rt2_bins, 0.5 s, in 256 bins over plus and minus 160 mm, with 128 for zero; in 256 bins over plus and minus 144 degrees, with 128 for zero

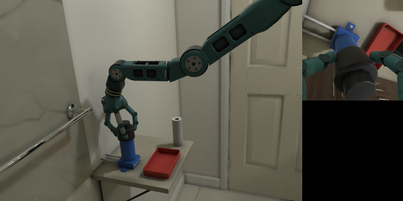R 621 83 144, -25 0 -97, -97 1 25, 64, tips 0 -40 152, 35 20 153, -36 21 152. Base. Camera 124 935 618, 38 -86 -34, -92 -38 -8

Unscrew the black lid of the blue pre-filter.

0 127 128 128 128 128 102 130 128 125 128 132 130 129 125 131 128 128 128 128
